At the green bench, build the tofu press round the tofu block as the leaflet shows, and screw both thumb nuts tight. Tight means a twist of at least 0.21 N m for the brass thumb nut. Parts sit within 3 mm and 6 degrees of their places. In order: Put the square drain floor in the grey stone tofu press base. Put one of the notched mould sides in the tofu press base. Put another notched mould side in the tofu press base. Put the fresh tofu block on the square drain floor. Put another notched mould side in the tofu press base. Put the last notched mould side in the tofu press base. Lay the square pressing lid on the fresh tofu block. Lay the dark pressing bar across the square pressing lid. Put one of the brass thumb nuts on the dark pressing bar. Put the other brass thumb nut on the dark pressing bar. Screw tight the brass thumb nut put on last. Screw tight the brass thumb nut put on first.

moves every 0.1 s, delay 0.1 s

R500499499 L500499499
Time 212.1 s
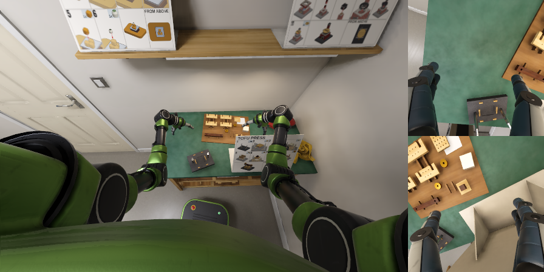C560 R585691378496599509593507463126t500425646i512574647m488574647e575638284 L460709386507599516597489523126t500575645i512426647m488426647e447647287 E510559

B500499502
B498497508
B496493517
B494490525
B493487533
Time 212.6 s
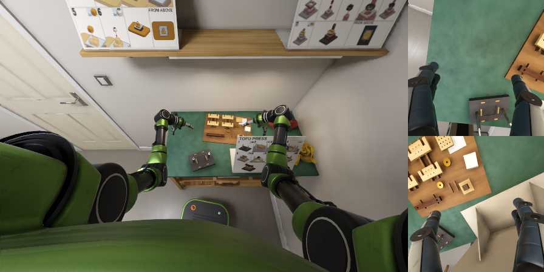C560 R585691377496599509593507463126t500425646i512574647m488574647e576638283 L461709386507599515597489523126t500575645i512426647m488426647e447647286 E510559

B491484541
B490480549
B489477555
B488474561
B487472567
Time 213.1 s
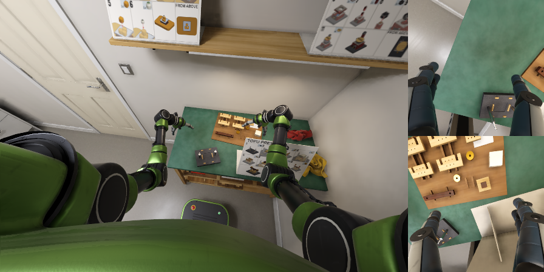C560 R585691378496599509593507463126t500425646i512574647m488574647e576638284 L461709386507599515597489523126t500575645i512426647m488426647e447647287 E510559

B486471573
B485469577
B484467580
B484466583
B484465585
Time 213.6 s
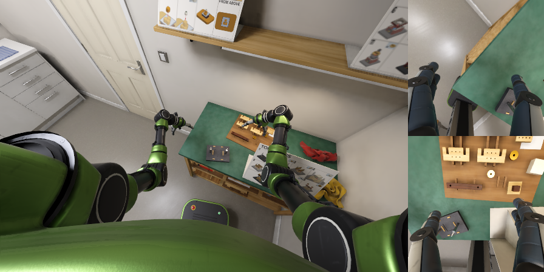C560 R585690378496599509593507463126t500425646i512574647m488574647e576638284 L461709386507599516597489523126t500575645i512426647m488426647e447647287 E510559

B483465586
B483465586
B483465585
B484465583
B484467581
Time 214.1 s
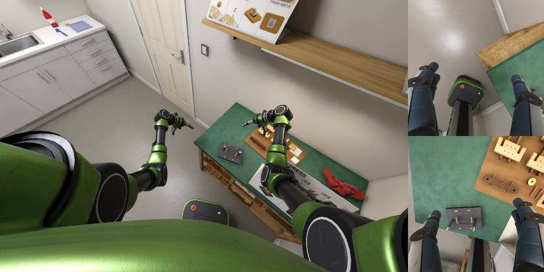C560 R585691378496599509593507463126t500425646i512574647m488574647e576638284 L461709386507599516597489523126t500575645i512426647m488426647e447647287 E510559

B485468578
B486470574
B487472569
B487474564
B488476558
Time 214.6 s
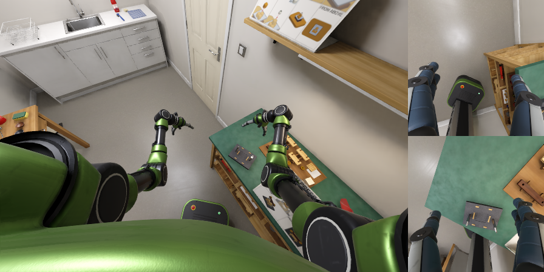C560 R585691378496599509593507463126t500425646i512574647m488574647e575638284 L460709386507599516597489523126t500575645i512426647m488426647e447647287 E510559

B490479551
B491483543
B492486535
B494489527
B496492519
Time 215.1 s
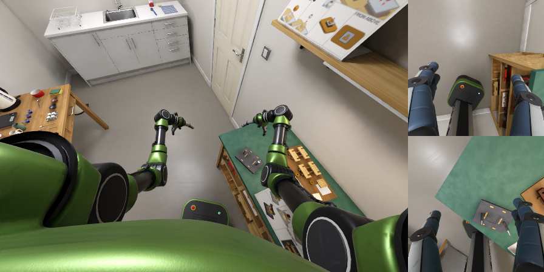C560 R585691378496599509593507463126t500425646i512574647m488574647e575638284 L460709386507599516597489523126t500575645i512426647m488426647e447647288 E510559

B498496511
hold
hold
hold
hold
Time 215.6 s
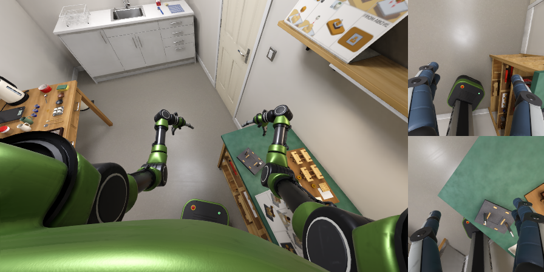C560 R585691378496599509593507463126t500425646i512574647m488574647e575638284 L461709386507599516597489523126t500575645i512426647m488426647e447647287 E510559

hold
hold
R500504499e501503502 L500504499e500504502
R500512499e501511502 L500512499e500512503
R500521499e501520502 L500521499e500520503
